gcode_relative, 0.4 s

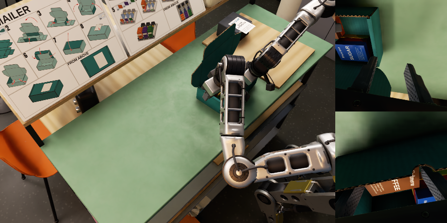R 468 13 39, 37 -1 -93, 3 100 0, 93. L 481 213 152, 30 -14 -94, 27 96 -6, 45. Base. Camera 183 797 925, 38 -44 -81, -76 -65 0

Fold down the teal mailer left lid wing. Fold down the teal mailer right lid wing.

T1 G91 G1 X0.1 Y0.1 Z13.1 A0.0 B0.0 C0.0 S89.6
T2 G91 G1 X0.0 Y0.0 Z0.0 A0.0 B0.0 C0.0 S46.0
